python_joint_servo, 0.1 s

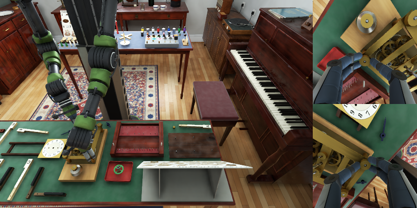R joints -26 -14 101 10 -48 165, 391 -54 907, -1 0 -100, -79 -61 1, 17, tips 0 -18 145, 12 15 147, -12 15 146. L joints -11 36 33 30 -96 47, 582 67 907, 1 0 -100, -77 -64 0, 17, tips 0 19 144, 12 -14 146, -12 -15 146. Torso joints 817. Base. Camera 980 401 1655, -71 0 -71, 1 100 -1
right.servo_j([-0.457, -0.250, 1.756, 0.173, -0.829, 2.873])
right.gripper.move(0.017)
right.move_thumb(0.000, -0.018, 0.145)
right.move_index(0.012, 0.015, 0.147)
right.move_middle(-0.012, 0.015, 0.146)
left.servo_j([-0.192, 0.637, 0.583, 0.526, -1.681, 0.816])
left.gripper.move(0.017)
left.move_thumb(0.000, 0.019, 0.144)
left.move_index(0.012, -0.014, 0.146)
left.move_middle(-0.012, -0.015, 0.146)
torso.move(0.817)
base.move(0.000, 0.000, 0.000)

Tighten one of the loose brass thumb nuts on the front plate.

right.servo_j([-0.424, -0.245, 1.754, 0.321, -0.876, 2.619])
right.gripper.move(0.003)
right.move_thumb(0.000, -0.017, 0.145)
right.move_index(0.012, 0.015, 0.146)
left.servo_j([-0.181, 0.572, 0.700, 0.593, -1.644, 0.976])
left.gripper.move(0.003)
left.move_index(0.012, -0.013, 0.145)
left.move_middle(-0.012, -0.014, 0.146)
